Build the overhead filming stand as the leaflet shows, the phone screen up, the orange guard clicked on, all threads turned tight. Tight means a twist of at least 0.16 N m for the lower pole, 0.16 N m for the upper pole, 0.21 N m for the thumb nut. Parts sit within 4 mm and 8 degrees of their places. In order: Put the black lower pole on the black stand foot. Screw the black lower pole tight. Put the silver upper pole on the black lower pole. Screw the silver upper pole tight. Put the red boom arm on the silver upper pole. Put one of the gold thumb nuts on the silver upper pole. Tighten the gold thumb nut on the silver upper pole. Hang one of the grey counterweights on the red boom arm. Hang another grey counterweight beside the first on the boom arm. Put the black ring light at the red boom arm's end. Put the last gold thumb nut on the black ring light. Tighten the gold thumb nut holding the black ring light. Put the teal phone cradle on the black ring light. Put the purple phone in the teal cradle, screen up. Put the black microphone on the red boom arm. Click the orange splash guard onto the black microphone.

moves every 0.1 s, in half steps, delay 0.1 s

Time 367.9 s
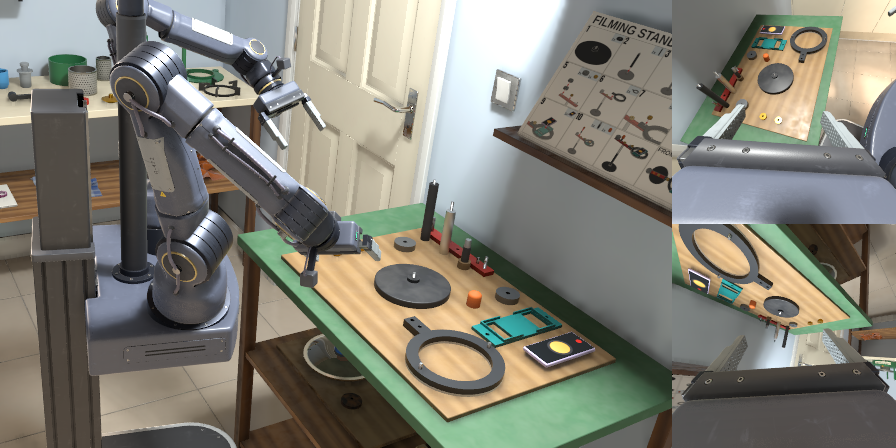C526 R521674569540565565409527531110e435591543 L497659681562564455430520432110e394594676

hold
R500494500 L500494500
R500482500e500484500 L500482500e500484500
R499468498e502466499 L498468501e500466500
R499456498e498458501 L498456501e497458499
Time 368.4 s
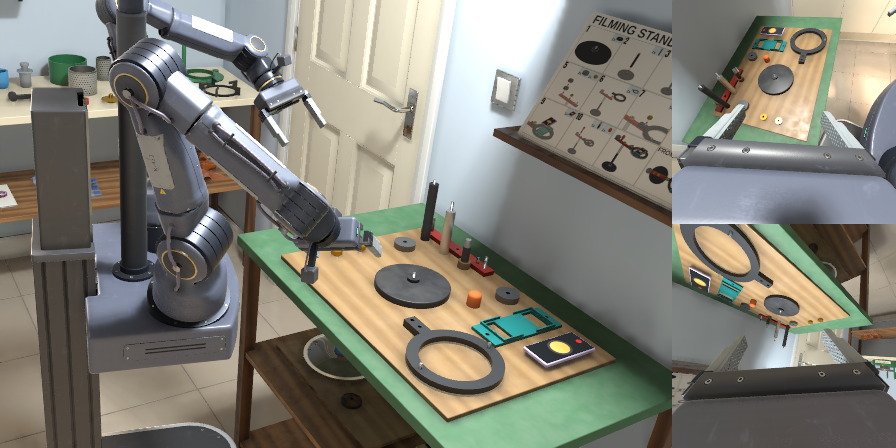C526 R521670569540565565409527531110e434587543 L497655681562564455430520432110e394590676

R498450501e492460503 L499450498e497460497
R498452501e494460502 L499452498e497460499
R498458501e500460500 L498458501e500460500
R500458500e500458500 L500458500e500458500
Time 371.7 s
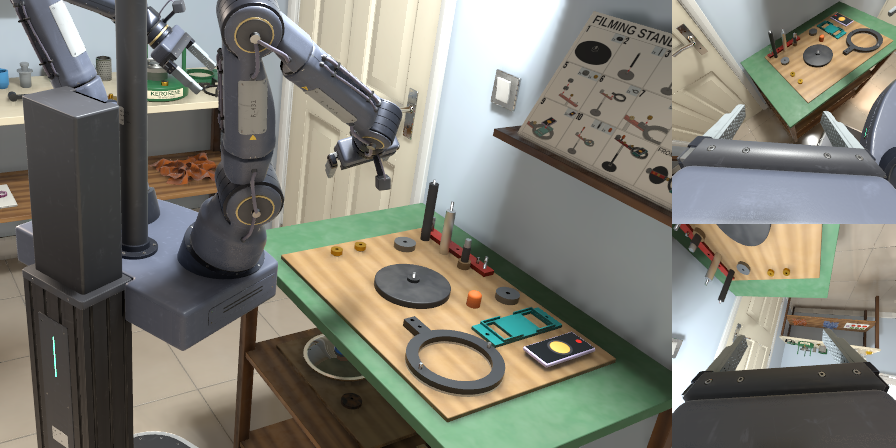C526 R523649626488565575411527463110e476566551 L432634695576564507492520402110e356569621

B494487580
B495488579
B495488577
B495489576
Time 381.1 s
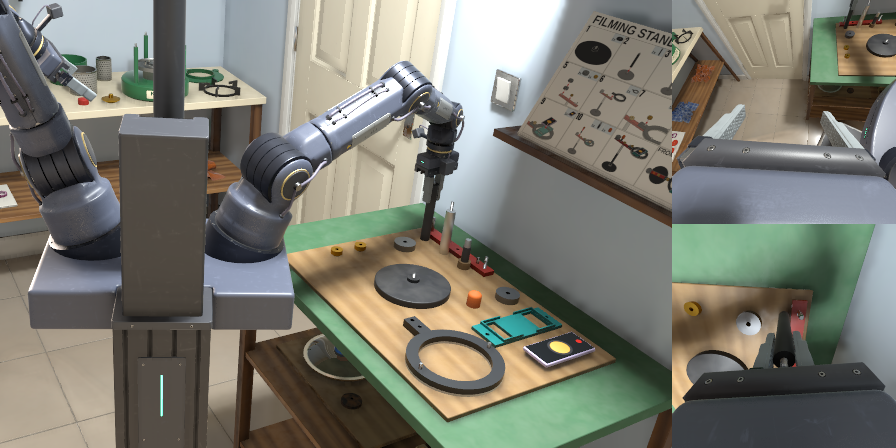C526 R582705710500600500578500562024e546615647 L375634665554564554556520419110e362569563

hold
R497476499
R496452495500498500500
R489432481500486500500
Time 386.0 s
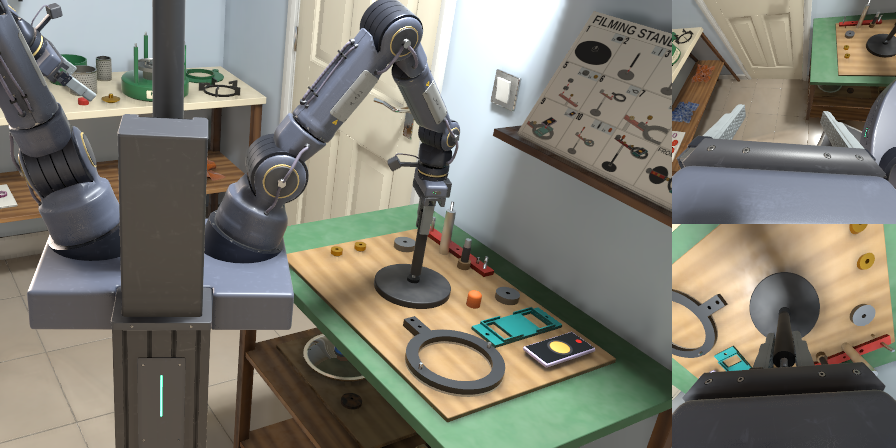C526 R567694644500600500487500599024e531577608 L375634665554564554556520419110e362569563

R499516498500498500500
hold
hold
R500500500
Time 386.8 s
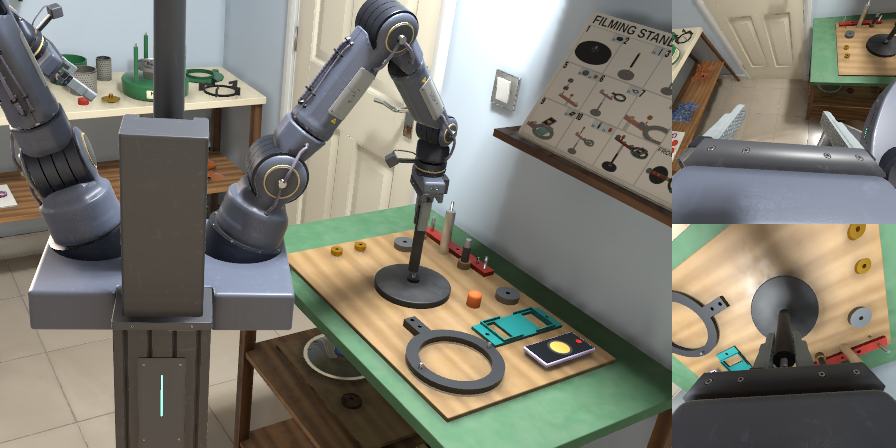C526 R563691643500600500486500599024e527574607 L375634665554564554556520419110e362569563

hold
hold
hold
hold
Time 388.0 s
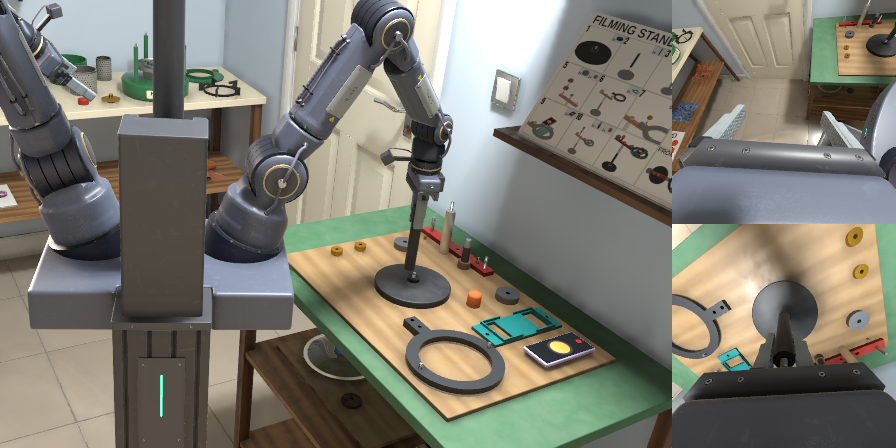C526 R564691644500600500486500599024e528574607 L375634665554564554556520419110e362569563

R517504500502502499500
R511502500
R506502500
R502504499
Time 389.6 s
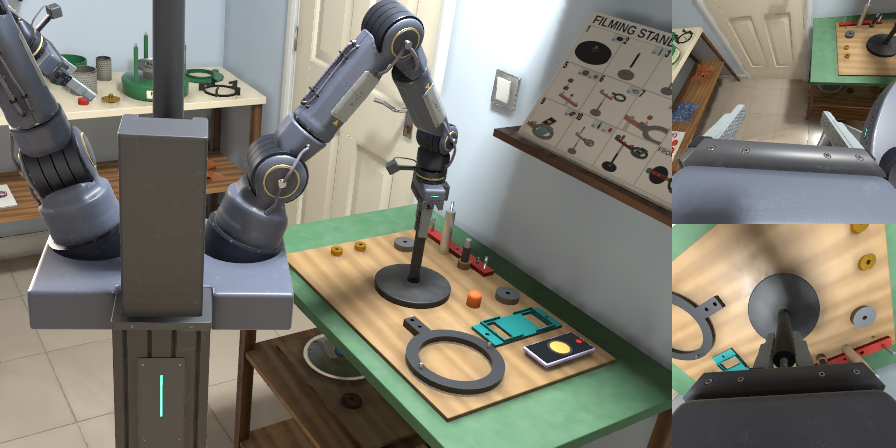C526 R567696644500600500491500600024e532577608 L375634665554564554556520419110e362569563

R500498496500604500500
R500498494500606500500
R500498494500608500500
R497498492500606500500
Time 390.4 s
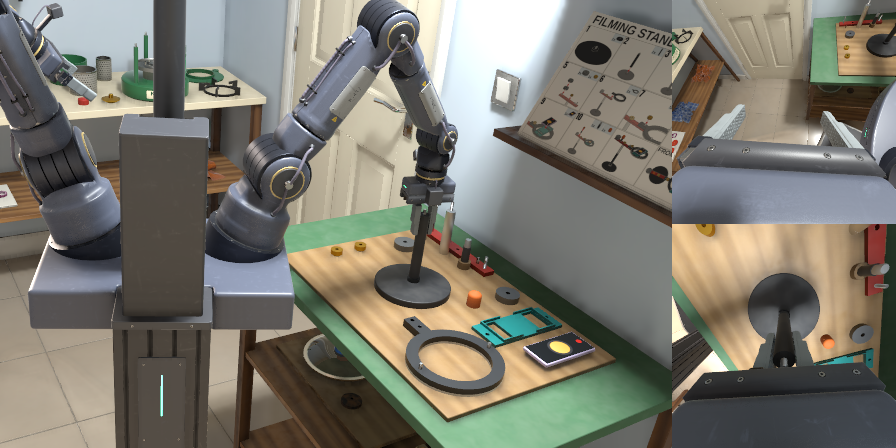C526 R567696645500600500600500509024e529576613 L375634665554565554556520419110e362569563

R491498493500606500500
R492498495500606500500
R490498495500608500500
R490498495500606500500
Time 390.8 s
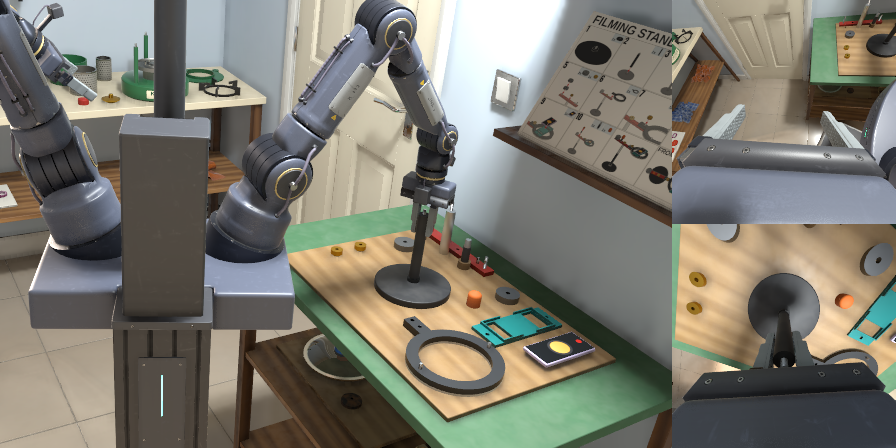C526 R567696645500600500576500435024e528576615 L375634665554565554556520419110e362569563

R489496498500604500500e495498504
R489496498500606500500
R489496500500606500500
R490496502500606500500
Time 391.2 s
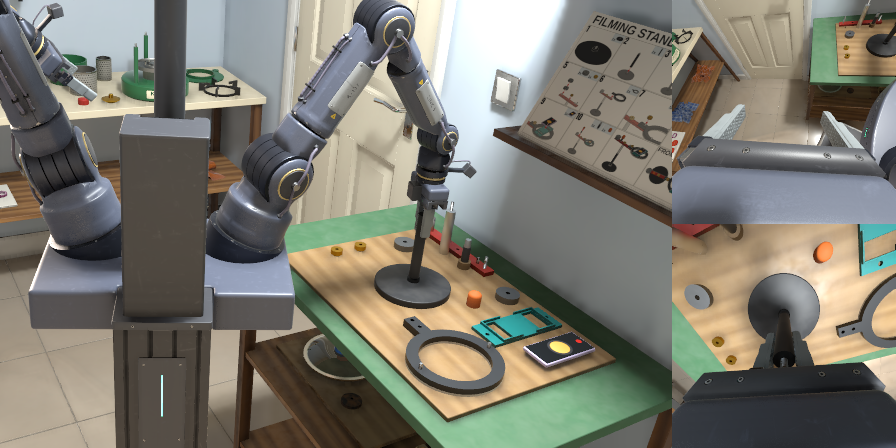C526 R567696644500600500508500400024e527576617 L375634665554564554556520419110e362569563

R490496502500604500500
R491496503500604500500
R491496503500604500500
R493496505500606500500
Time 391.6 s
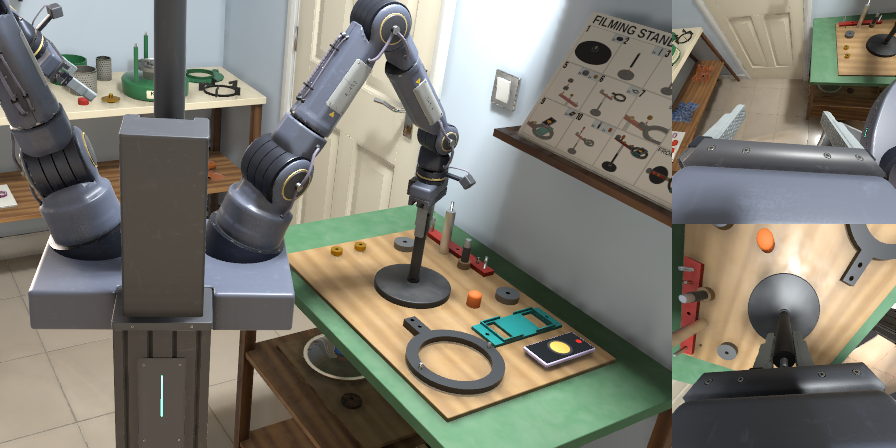C526 R567696644500600500427500432024e526576620 L375634665554564554556520419110e362569563

R493496505500604500500
R496496506500606500500
R496496506500606500500e495500508
R498496505500608500500
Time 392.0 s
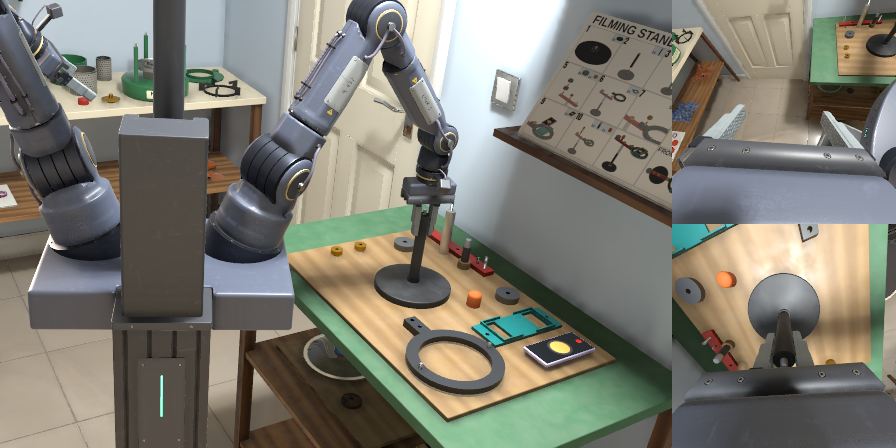C526 R567697644500600500400500494024e525576623 L375634665554564554556520419110e362569563

R498496505500604500500
R500496504500606500500
R500496504500606500500
R501496502500600500511e483504534
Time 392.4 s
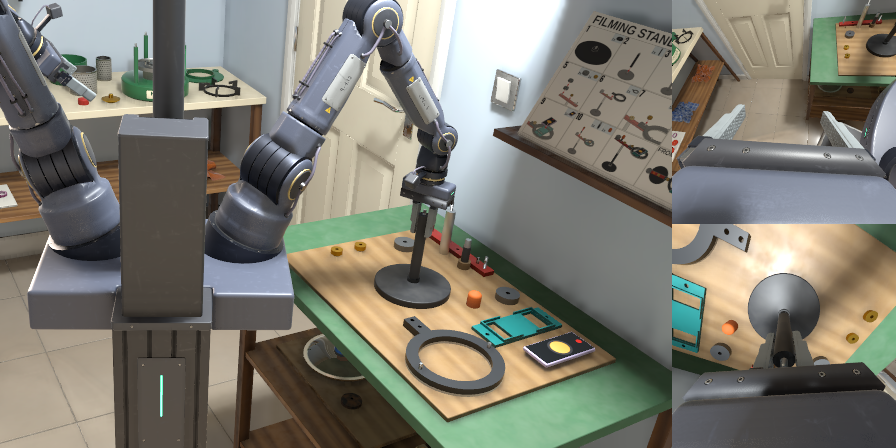C526 R567697644500600500426500567024e523576626 L375634665554564554556520419110e362569563

R501496502500560500500
R501496502500522500500
hold
hold
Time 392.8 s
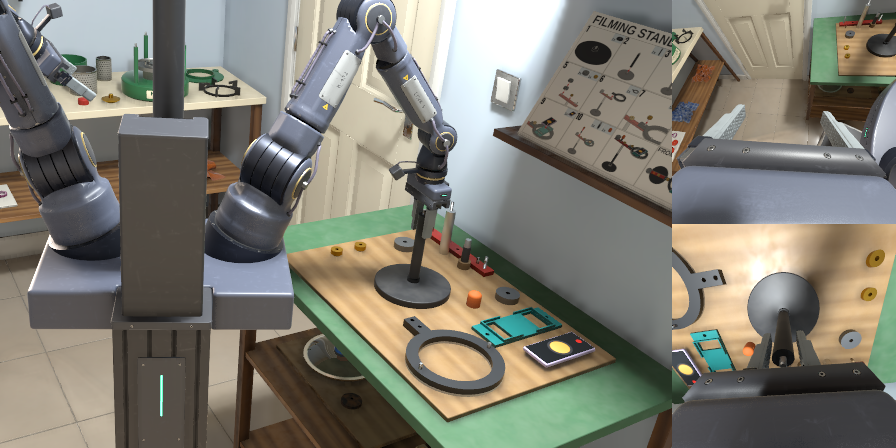C526 R567696645500600500455500590035e521576630 L375634665554564554556520419110e362569563

hold
hold
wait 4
R499500498500456500500e497500503
R497500499500414500500
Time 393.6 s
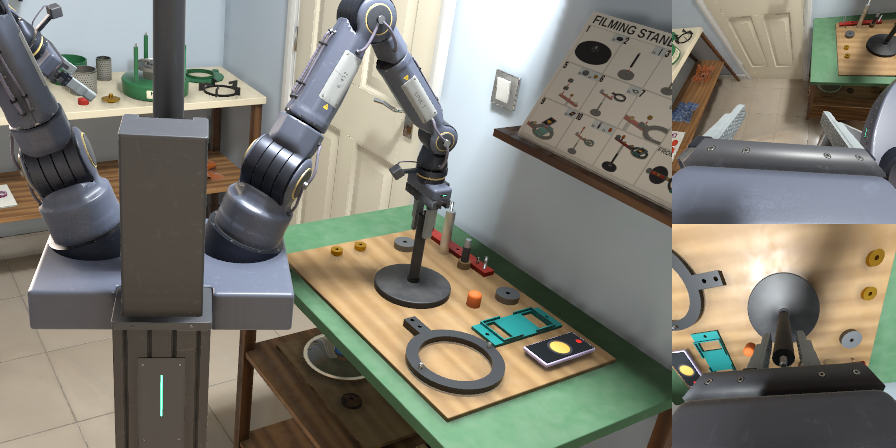C526 R567696644500600500444500583035e521577630 L375634665554564554556520419110e362569563

R497498499500400500500
R499498498500398500500
R497498499500398500500
R498498501502398499500
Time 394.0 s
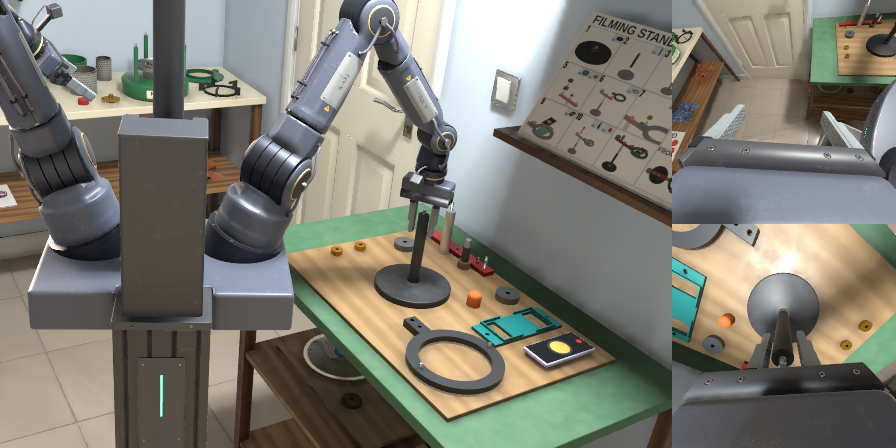C526 R567696645500600499402500521035e522576626 L375634665554564554556520419110e362569563

R497498499502398499500
R497500499500398500500
R497500499500400500500
R499498498500398500500
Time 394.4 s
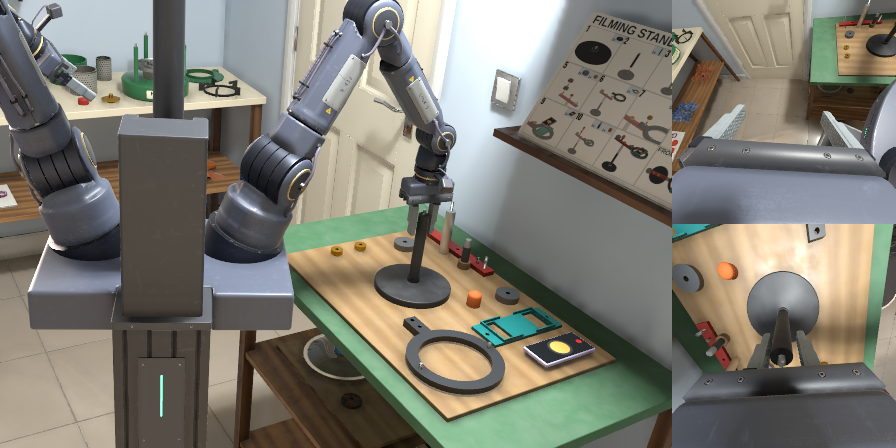C526 R566696645500600500415500447035e524576623 L375634665554564554556520419110e362569563

R499498496500398500500
R499498496500400500500
R497498499500400500500
R497500499500396500500
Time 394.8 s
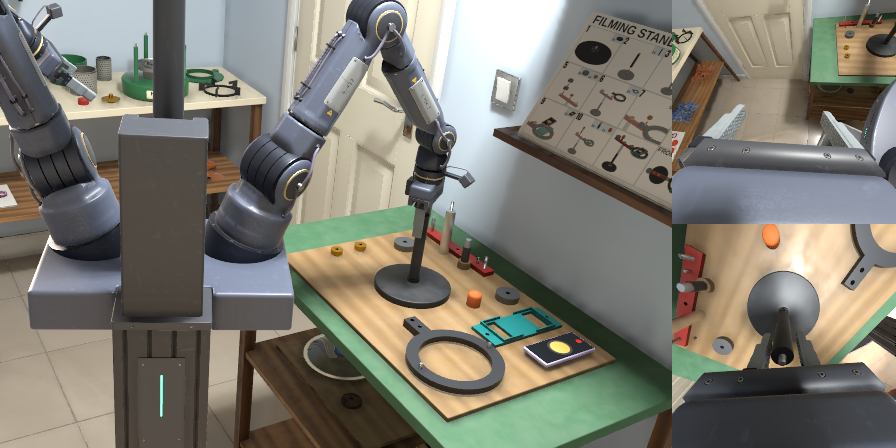C526 R566696645500600500477500403035e525575620 L375634665554564554556520419110e362569563

R499500496500400500500
R499498498500398500500
R499498498500398500500
R499498498500398500500
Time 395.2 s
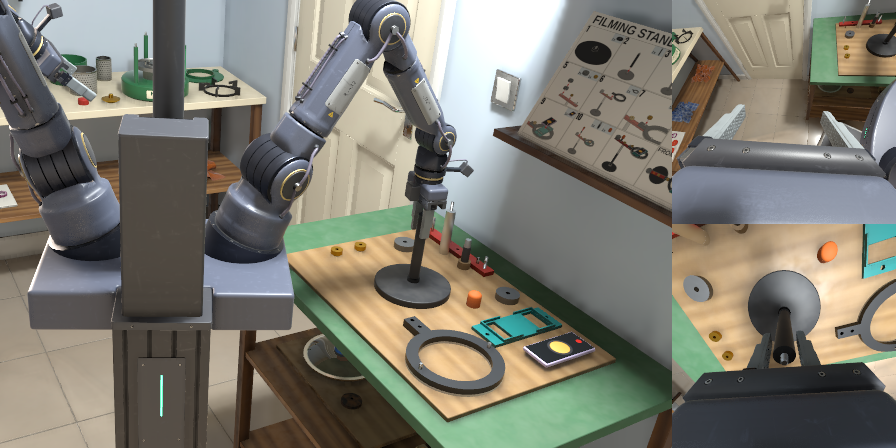C526 R566696644500600500551500414035e526576617 L375634665554564554556520419110e362569563

R501498497500398500500
R501498497500398500500
R499500498500400500500
R500500500500400500500
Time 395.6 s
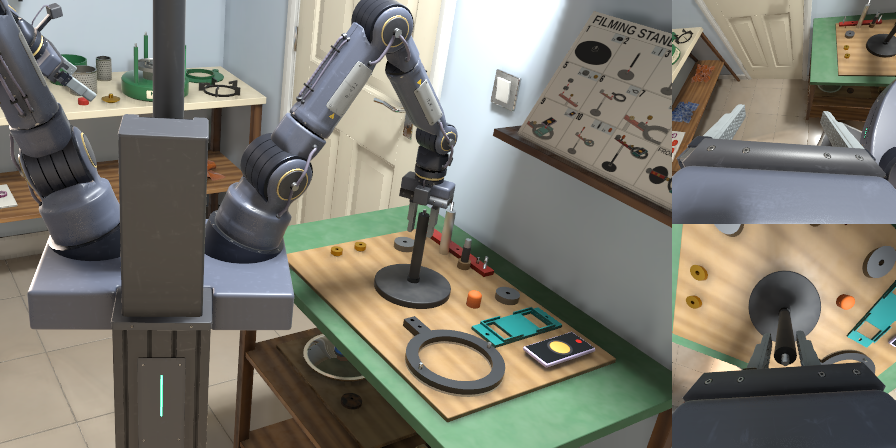C526 R566696644500600500599500483035e528576615 L375634665554564554556520419110e362569563

R500498500500400500500
R500498500500398500500
R498498501500398500500
R497500499500406500500e507502485
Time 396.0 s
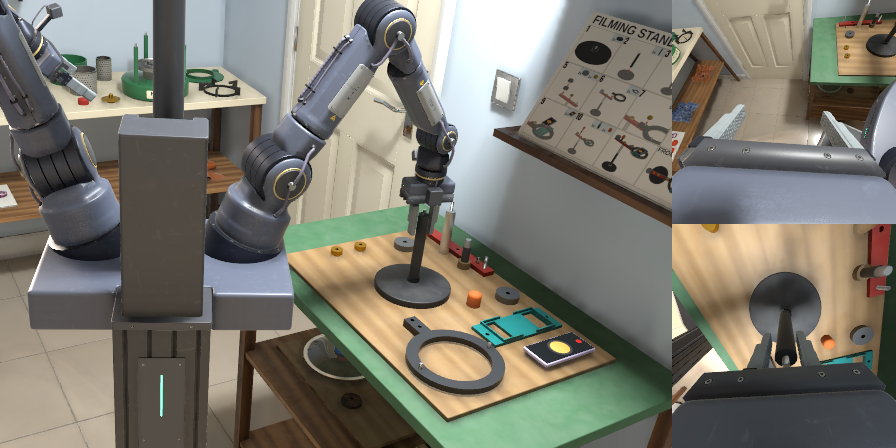C526 R566696644500600500587500549035e529576614 L375634665554564554556520419110e362569563

R499500498502442499500
R499498498502482499500
hold
R499498498500500500465
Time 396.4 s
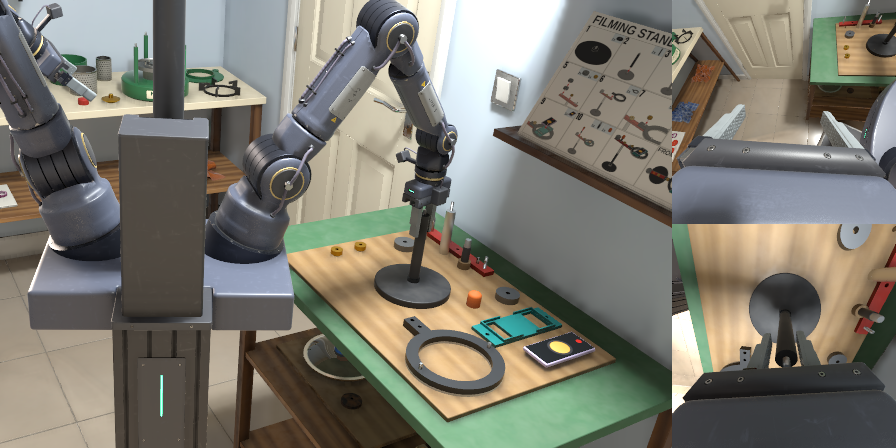C526 R566696644500600500572500570035e530576612 L375634665554564554556520419110e362569563

R499500498
hold
hold
hold
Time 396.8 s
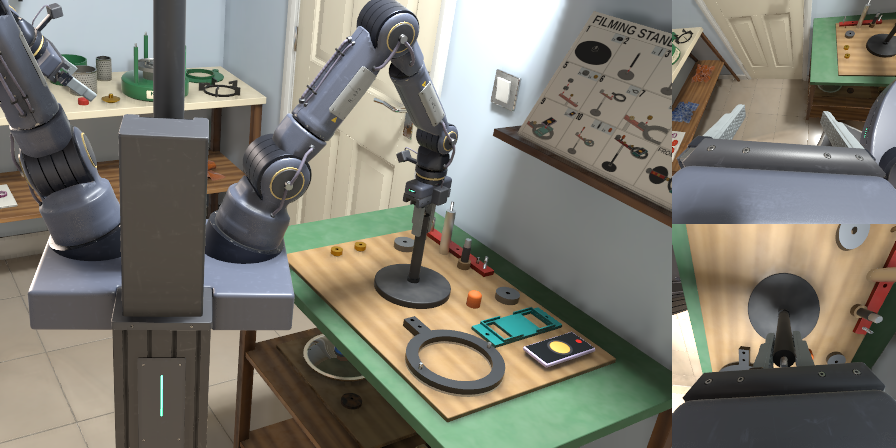C526 R567696645500600500572500570024e530577612 L375634665554564554556520419110e362569563

hold
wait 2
R496500495498544501500
R496500495498586501500
R496500495498604501500
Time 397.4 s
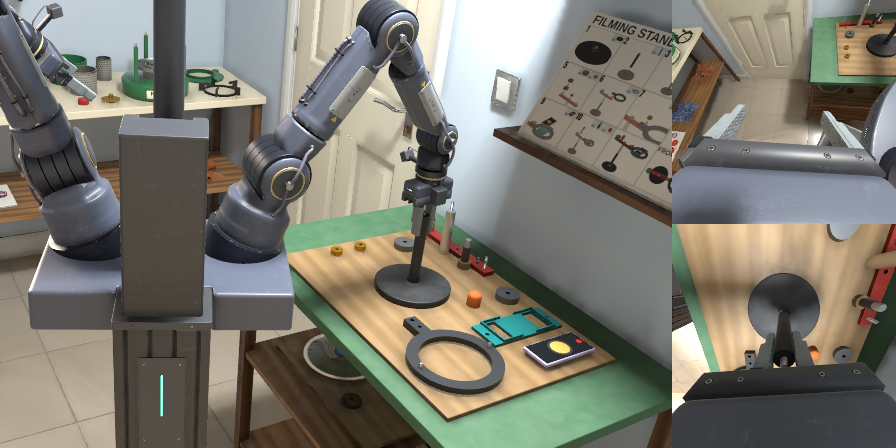C526 R567696645500600500589500545024e529576613 L375634665554564554556520419110e362569563

R494500496498606501500
R494500496498602501500
R494500496498604501500
R494500496500604500500
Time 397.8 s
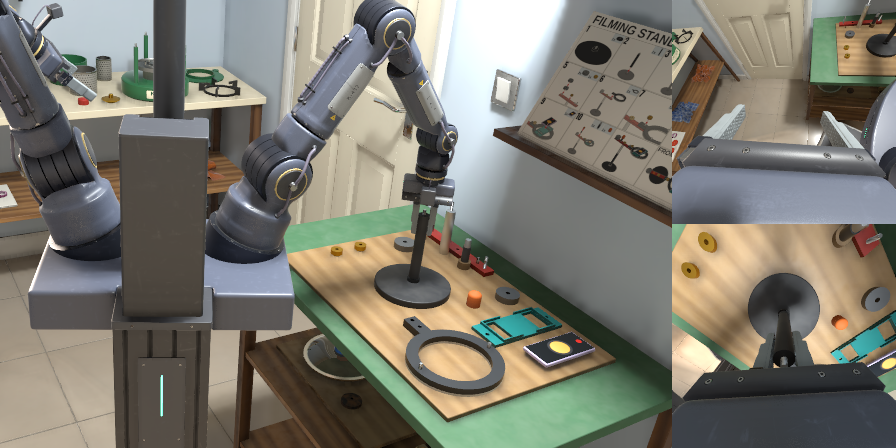C526 R567696645500600500595500469024e528576615 L375634665554564554556520419110e362569563

R494500496500602500500
R492500496500604500500
R492500496501604502500
R492500496501604502500
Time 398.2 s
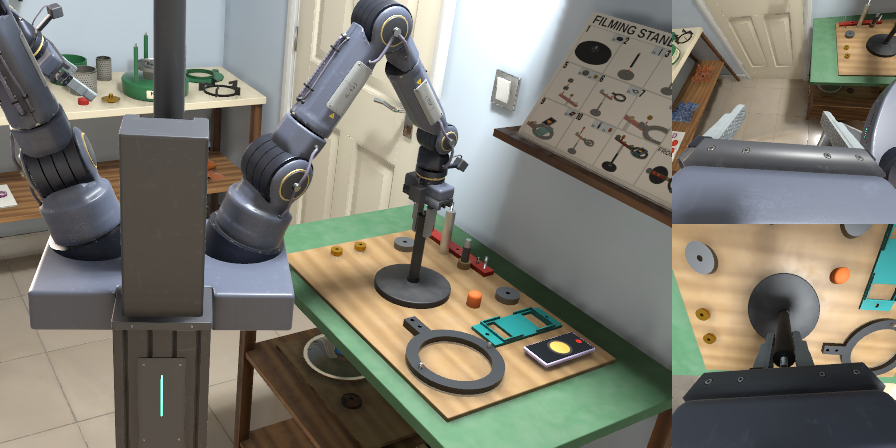C526 R567696645500600500547500412024e527576618 L375634665554564554556520419110e362569563

R492500496501606502500
R492500496501604502500
R490500497501604502500
R491500499500604500500
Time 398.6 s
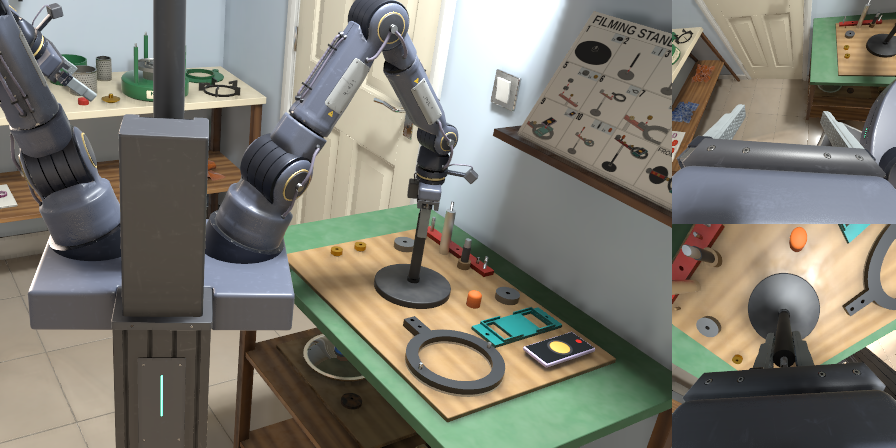C526 R567696644500600500471500404024e525576620 L375634665554564554556520419110e362569563

R491500499501604502500
R491500499500602500500e496498508
R493500498500604500500
R493500498500604500500
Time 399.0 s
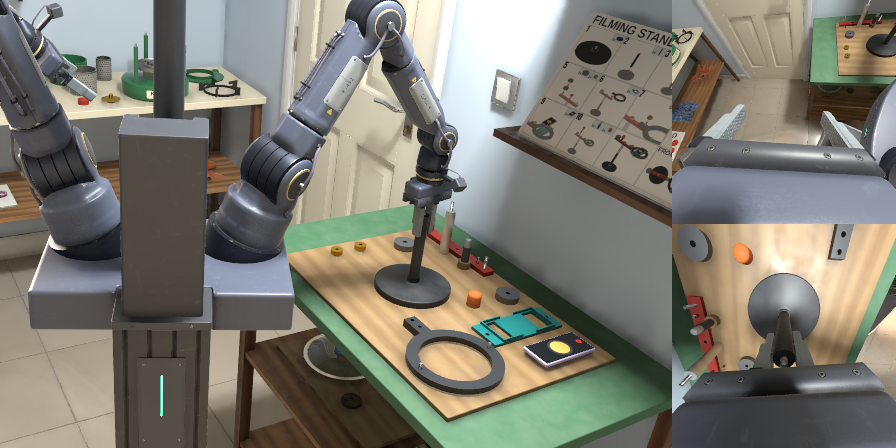C526 R567696644500600500412500452024e524576623 L375634665554564554556520419110e362569563

R494500500500606500500
R494500500500604500500
R494500500500602500500
R494500500500602500500
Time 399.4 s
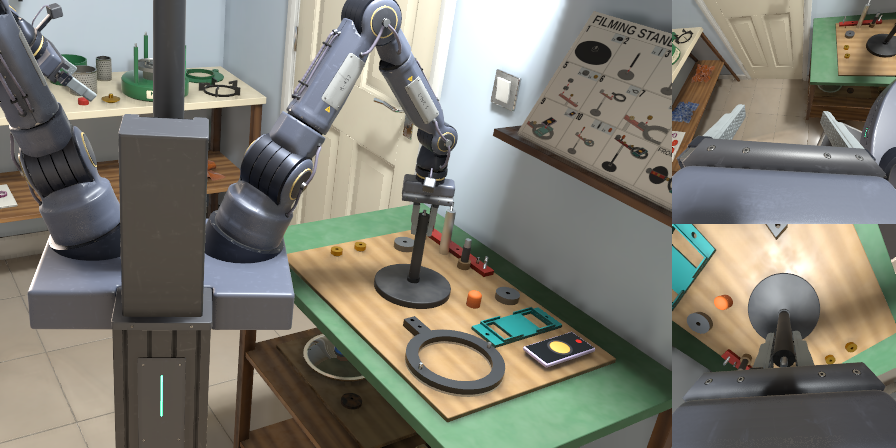C526 R567697644500600500404500527024e522576627 L375634665554564554556520419110e362569563

R496500500500606500500
R496500500500606500500
R496500500500596500511
R496500500500560500500e486504524
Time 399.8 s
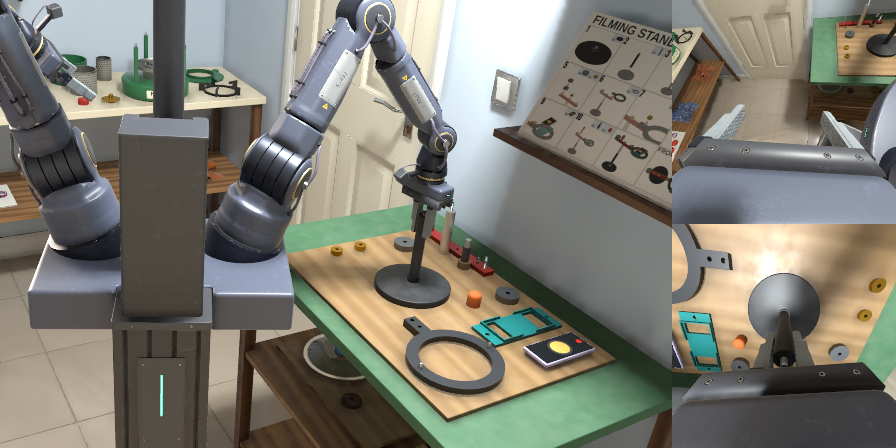C526 R567697644500600500448500586024e520577632 L375634665554564554556520419110e362569563

R496500500500522500500
hold
R497500499500502500500
R499498498
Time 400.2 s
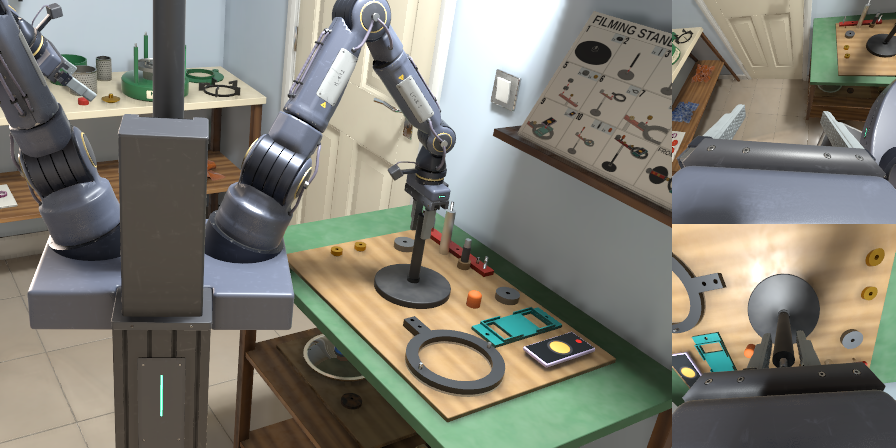C526 R566697644500600500457500590035e519577634 L375634665554564554556520419110e362569563

hold
hold
R499498498500454500500e500500500
R499500498500410500500
R499500498500394500500
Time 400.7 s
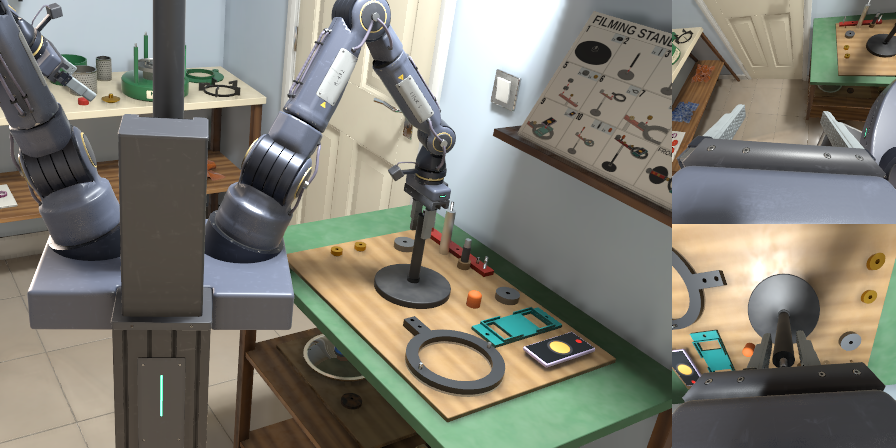C526 R566697644500600500438500578035e519577633 L375634665554564554556520419110e362569563

R499498498502392499500
R499498498502394499500
R500498500500396500500
R500500500500394500500
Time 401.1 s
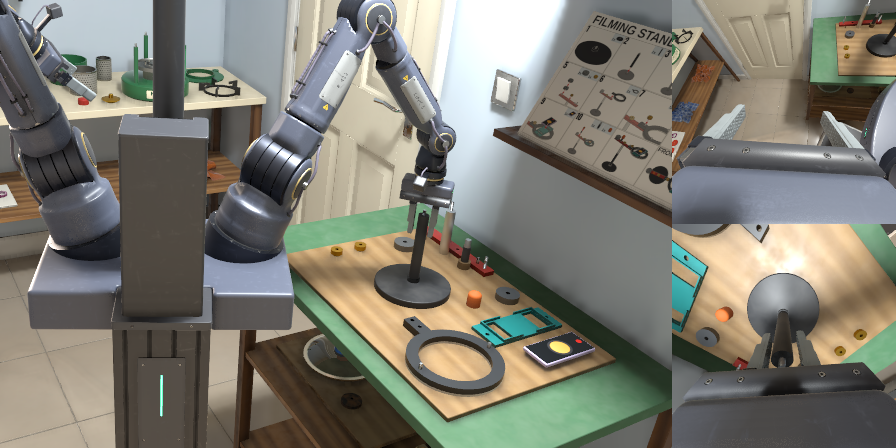C526 R566697644500600500400500509035e522576627 L375634665554564554556520419110e362569563

R499498498500394500500
R499498498500396500500
R497498499500392500500
R499500498500394500500
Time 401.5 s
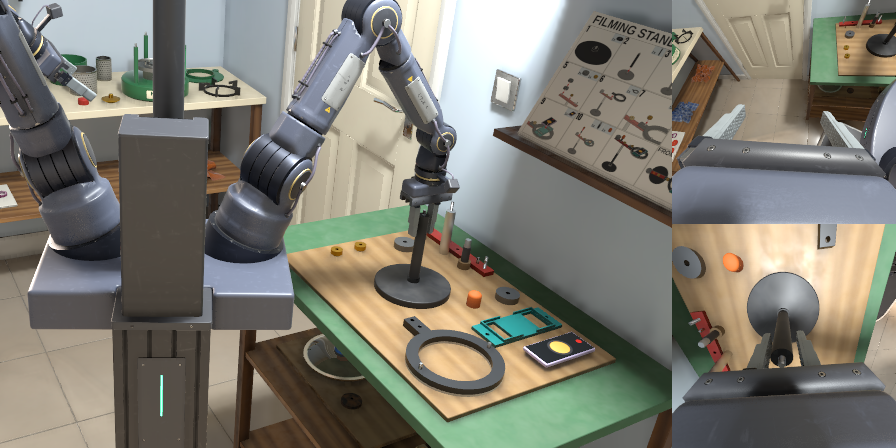C526 R566697644500600500424500435035e524576623 L375634665554564554556520419110e362569563

R499500498500392500500
R500498500500394500500
R497498499500392500500
R499498498500392500500
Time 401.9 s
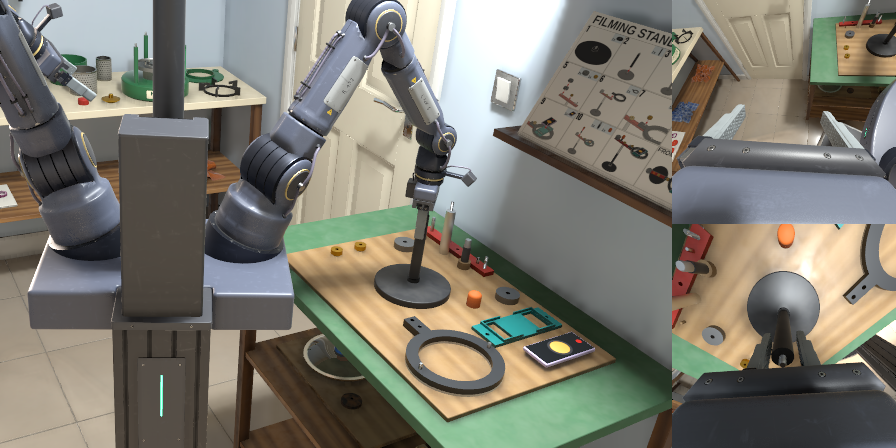C526 R566697644500600500496500400035e525576620 L375634665554564554556520419110e362569563

R499500498500394500500
R499500498500394500500
R497498499500394500500
R499498498500394500500
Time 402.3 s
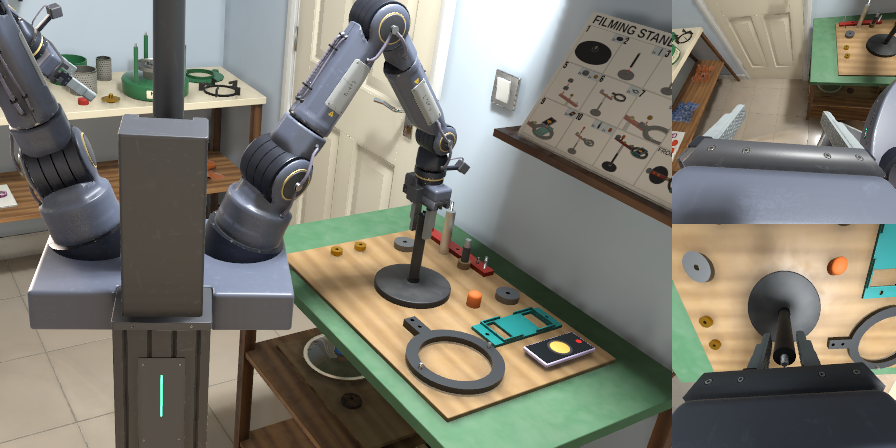C526 R566697644500600500569500428035e527576618 L375634665554564554556520419110e362569563

R499498498500394500500
R500498500500392500500
R500500500500392500500e509502484
R499500498500394500500
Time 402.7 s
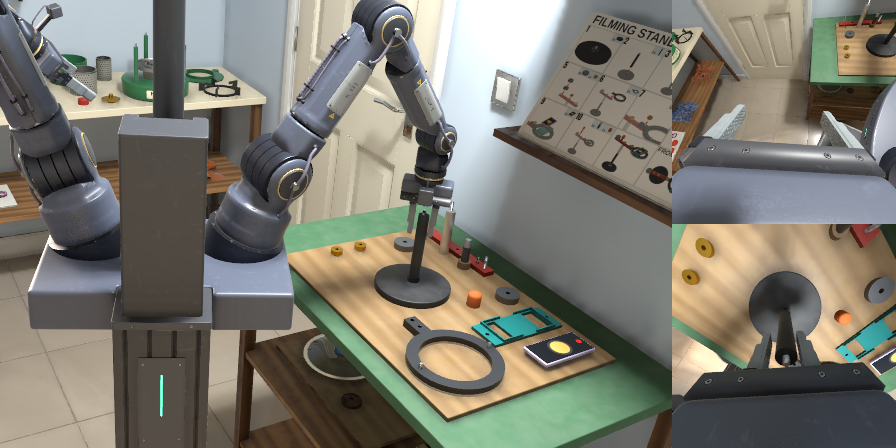C526 R566697644500600500600500500035e528576615 L375634665554564554556520419110e362569563

R499498498500400500500
R497498499500438500500
hold
hold
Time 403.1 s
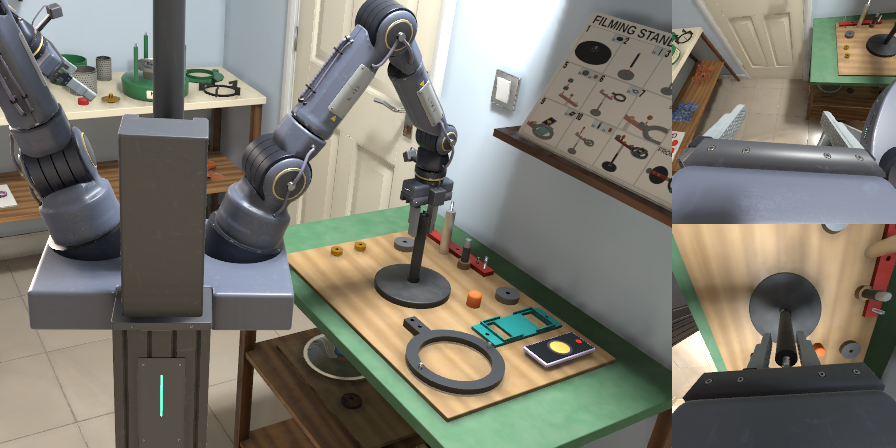C526 R566697644500600500583500555035e529576614 L375634665554564554556520419110e362569563

R500498500500500500465
hold
hold
hold
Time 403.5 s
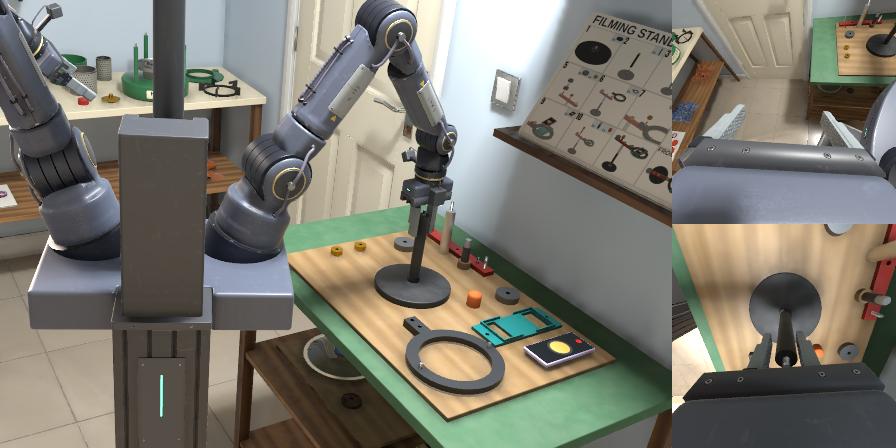C526 R567696645500600500583500555024e529576614 L375634665554564554556520419110e362569563

hold
hold
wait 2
R496500495500546500500
R496500495500592500500
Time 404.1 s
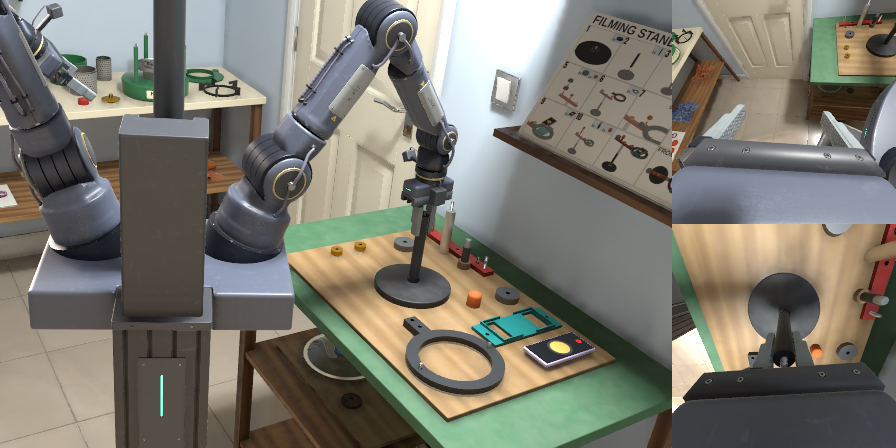C526 R567696645500600500594500535024e529576614 L375634665554564554556520419110e362569563

R494500496500610500500
R494500496500610500500
R494500496500610500500
R494500496500612500500
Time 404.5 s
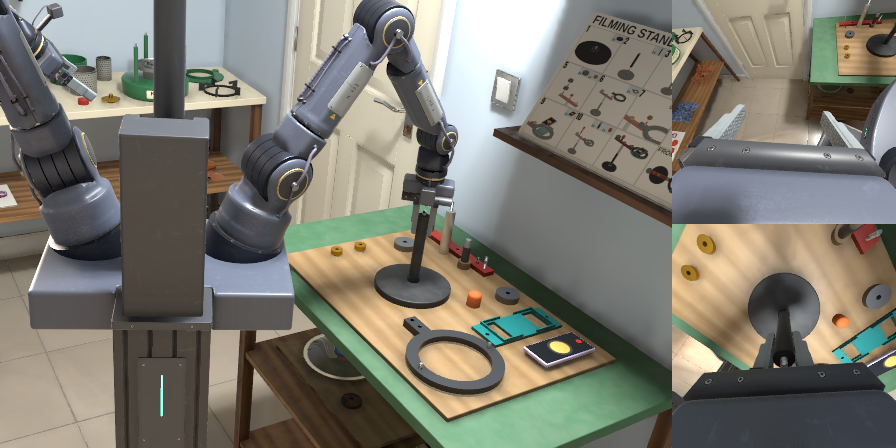C526 R567697645500600500593500465024e528576617 L375634665554564554556520419110e362569563

R494500496500610500500
R492500496500610500500
R492500496500610500500
R492500496500608500500
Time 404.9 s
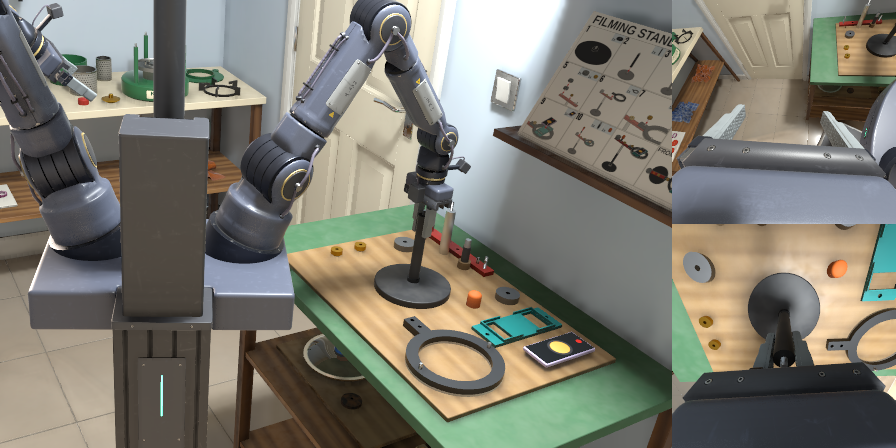C526 R567697645500600500537500407024e526576619 L375634665554564554556520419110e362569563

R492500496500610500500
R492500496500610500500
R492500496500610500500
R493500498500610500500e495500510
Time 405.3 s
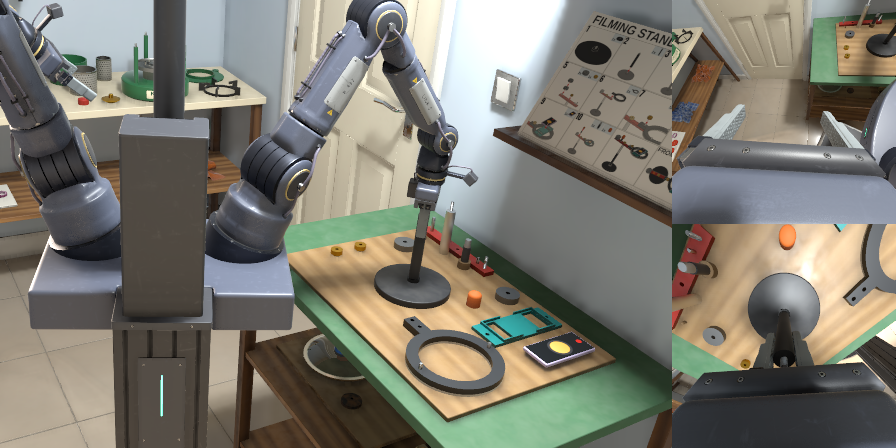C526 R567697644500600500457500410024e524576622 L375634665554564554556520419110e362569563

R493500498500610500500
R493500498500612500500
R493500498500612500500
R494500500500608500500
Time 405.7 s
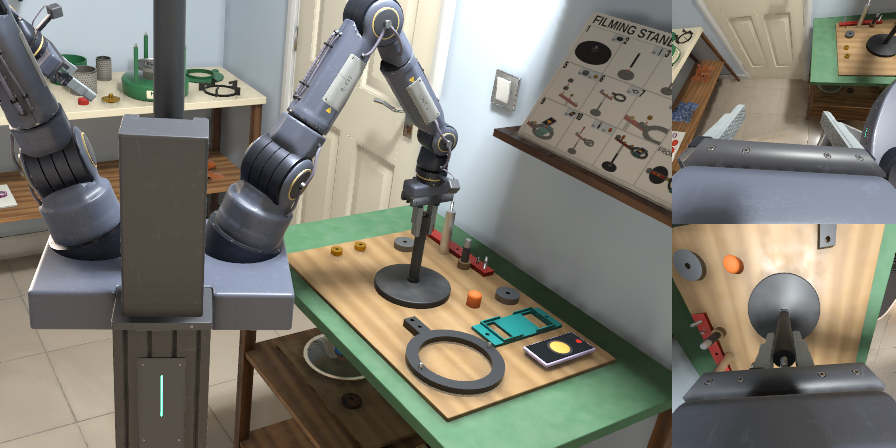C526 R567697644500600500405500470024e523576625 L375634665554564554556520419110e362569563

R494500500500610500500
R494500500500612500500
R494500500500612500500
R496500500500612500500
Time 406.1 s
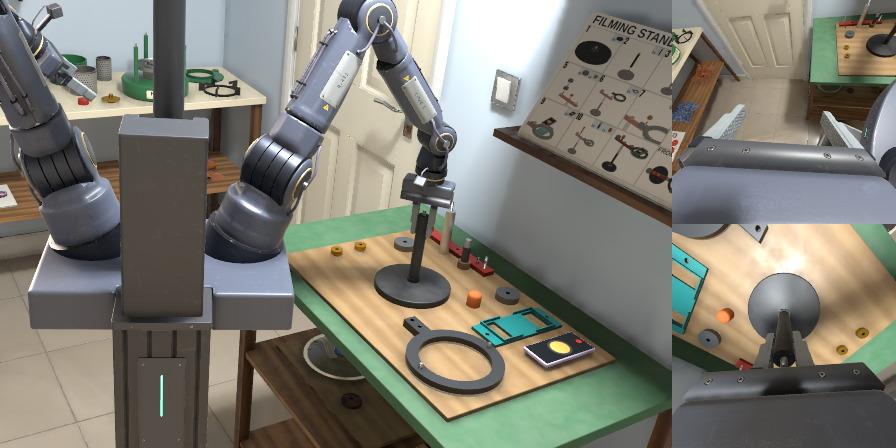C526 R567697644500600500419500559024e520576630 L375634665554564554556520419110e362569563

R496500500500610500500
R496500500500602500511e480512544
R496500500500564500500
R496500500500524500500
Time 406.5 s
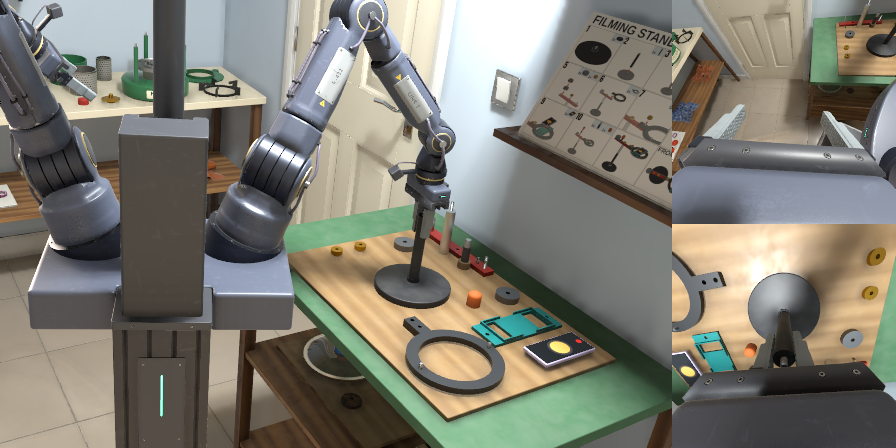C526 R567697644500600500464500593025e517578638 L375634665554564554556520419110e362569563

R497500499
hold
hold
hold
R499498498500456500500e498502505
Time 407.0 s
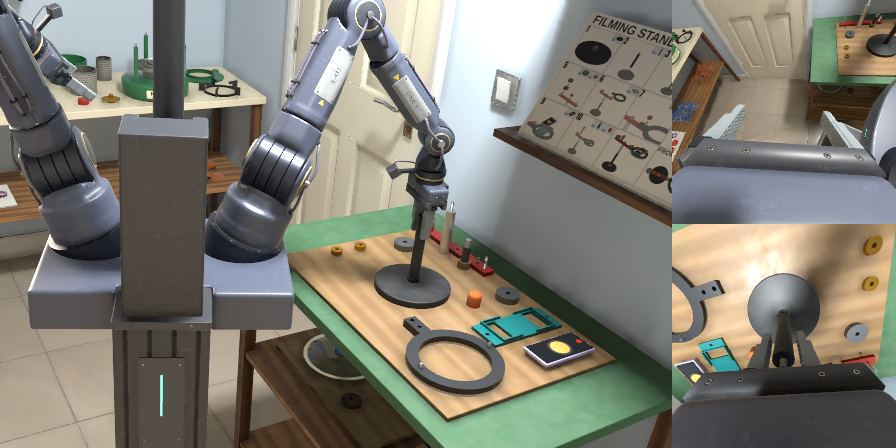C526 R566697644500600500466500594035e516578638 L375634665554564554556520419110e362569563

R499498498500412500500
R499500498500396500500
R499500498500394500500
R499498498500394500500
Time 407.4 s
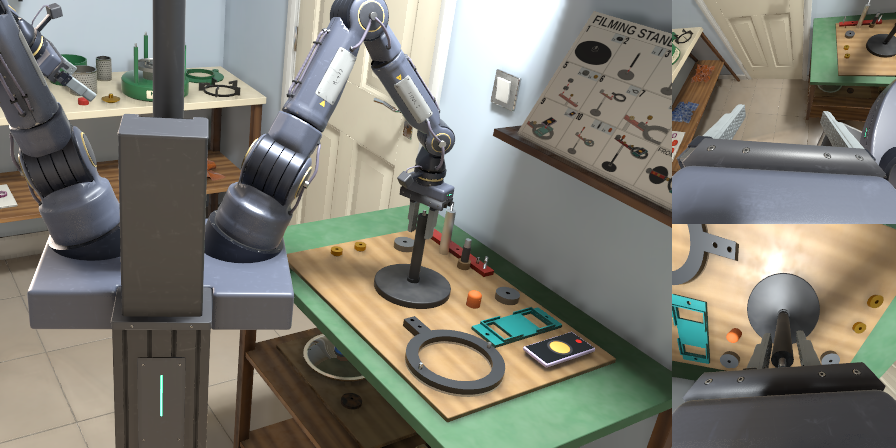C526 R566697644500600500412500547035e519577634 L375634665554564554556520419110e362569563

R499498498500396500500
R499498498500394500500
R499498498501394502500
R499498498501396502500
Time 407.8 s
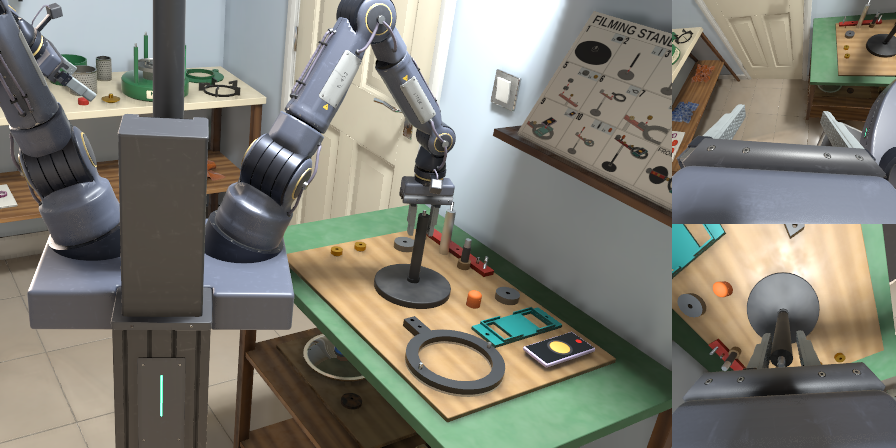C526 R566697644500600500409500460035e521576628 L375634665554564554556520419110e362569563

R499500498500396500500
R497500499500396500500
R497498499500396500500
R499498498500396500500
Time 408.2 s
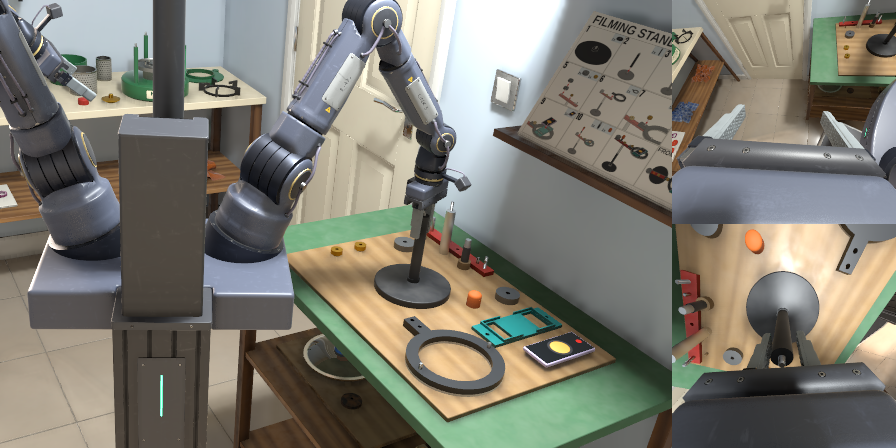C526 R566697644500600500456500410035e524576624 L375634665554564554556520419110e362569563

R499498498500396500500
R500498500500396500500
R499500498500396500500
R499500498501396502500
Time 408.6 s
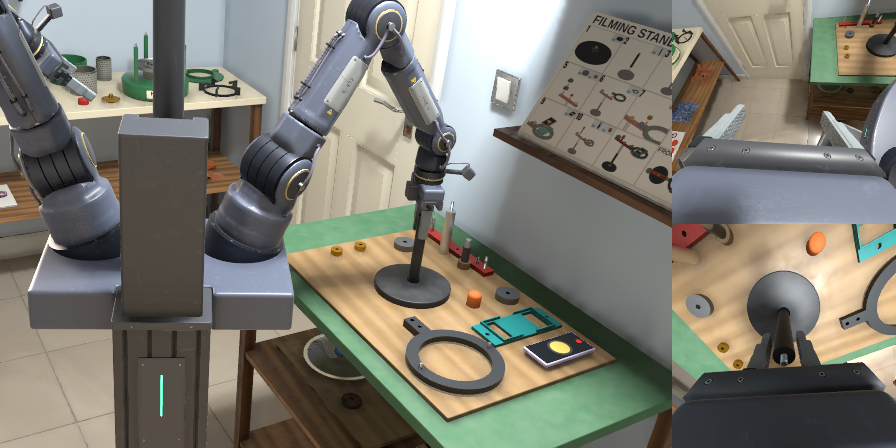C526 R566697644500600500534500406035e525576621 L375634665554564554556520419110e362569563

R499498498501396502500
R499498498500396500500
R500500500500394500500
R500500500500396500500
